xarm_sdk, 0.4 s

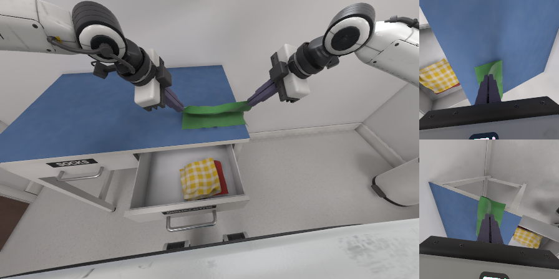R 523 -200 850, 41 33 -85, -90 1 -43, 2. L 524 45 849, 37 -31 -87, 92 -1 40, 2. Base. Head -7 52. Camera 145 -9 1147, 62 -7 -78, -12 -99 0
right.set_servo_cartesian([523.0, -200.5, 849.5, -153.1, 17.4, -82.2])
right.set_gripper_position(13)
left.set_servo_cartesian([524.3, 44.7, 849.2, 155.6, 16.5, 82.3])
left.set_gripper_position(11)
base.move(0.0, 0.0, 0.0)
head.move(-6.9, 51.7)

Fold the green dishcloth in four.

right.set_servo_cartesian([521.3, -201.8, 847.0, -150.8, 16.9, -80.9])
right.set_gripper_position(23)
left.set_servo_cartesian([522.5, 44.8, 847.5, 153.0, 16.8, 81.5])
left.set_gripper_position(22)
base.move(0.1, 0.0, 0.0)
